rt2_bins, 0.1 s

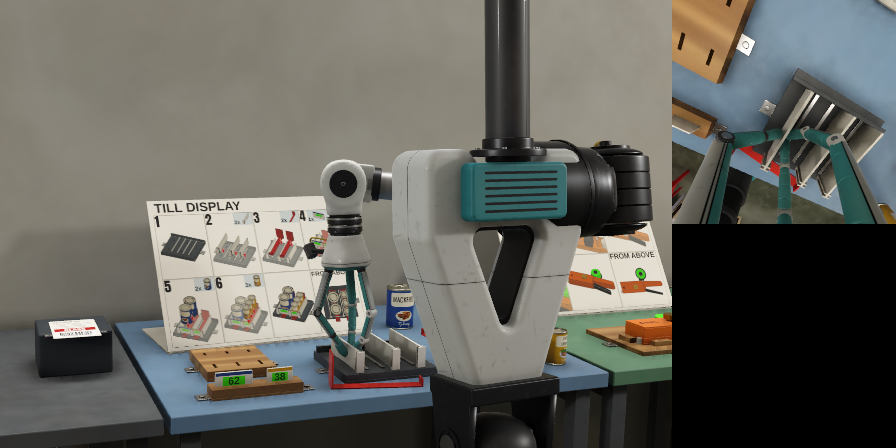R 502 -59 859, -6 -3 -100, -10 -99 4, 0, tips 0 -8 198, 4 3 198, -3 3 198. Base. Camera -892 672 1298, 89 -44 -14, -45 -89 2

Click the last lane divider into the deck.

0 128 128 129 128 128 128 255 128 122 130 135 132 131 121 133 131 128 128 128
